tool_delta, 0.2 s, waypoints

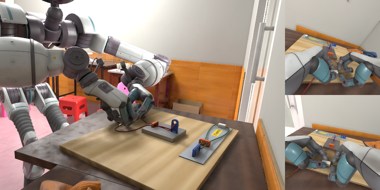R -50 282 727, 25 94 25, 79 -5 -61, 4, tips 24 41 133, 27 76 136, 9 54 92. L -26 268 764, -41 55 -73, -87 0 49, 1, tips 24 -43 153, 25 -73 154, 9 -56 78. Base. Camera 1078, 1 24 97, 100 -6 0

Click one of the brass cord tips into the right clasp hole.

R493500496497486503499t500499500i500500500m500500500 L500500500500500500499t501484495i501515494m500500500 B500500500
